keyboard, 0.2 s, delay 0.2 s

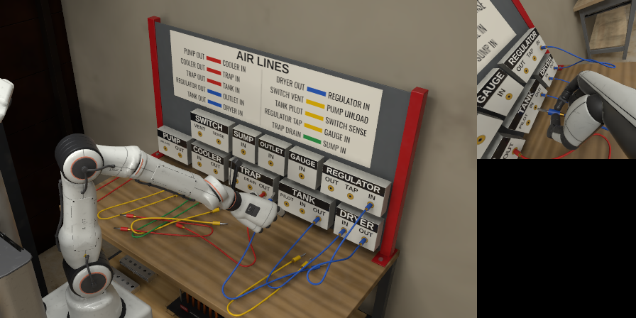R 106 1052 1395, 24 55 80, 85 28 -44, 0, tips 25 50 155, 26 78 157, 9 64 89, -14 60 80, -31 59 72. Base. Camera 1251, 0 53 85, 100 0 0

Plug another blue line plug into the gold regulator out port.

> a1 r54 s22 i5 q1 j1
